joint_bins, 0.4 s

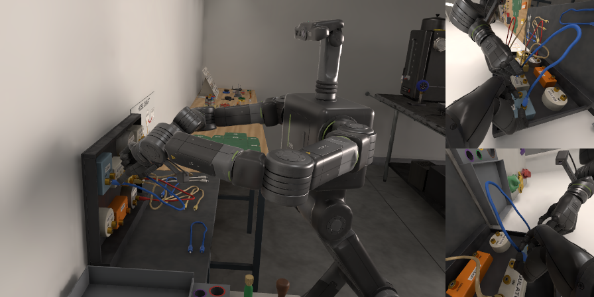R joints 77 28 -74 105 41 -61 -10, 560 -15 1077, 69 -18 -70, 26 96 0, 0, tips 17 37 106, 19 55 108, 7 45 63, -10 43 56, -22 42 51. L joints 90 40 -85 83 118 -41 -94, 607 83 1108, 69 -25 -68, 31 95 -3, 13, tips 17 -27 107, 17 -67 108, 6 -43 74, -10 -40 66, -21 -39 60. Torso joints 347. Base. Camera 586 1119 1513, -23 -93 -29, -97 22 4

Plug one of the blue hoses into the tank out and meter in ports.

105 103 116 99 93 145 138 0 129 128 127 128 128 128 128 128 128 128 128 128 128 128 128 82 139 174 98 183 101 30 34 128 128 128 128 128 128 128 128 128 128 128 128 128 128 128 128 128 128 128
